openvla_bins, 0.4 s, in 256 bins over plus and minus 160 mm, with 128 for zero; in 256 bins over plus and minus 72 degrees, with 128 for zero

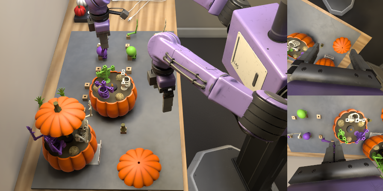R -149 -197 1246, 3 64 77, 21 75 -63, 7. L 60 2 1057, 2 65 76, 25 74 -63, 94. Base. Camera 1100, -2 -65 -76

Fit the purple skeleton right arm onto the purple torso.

100 182 85 128 156 162 16 128 128 128 128 128 128 255 128 128 128
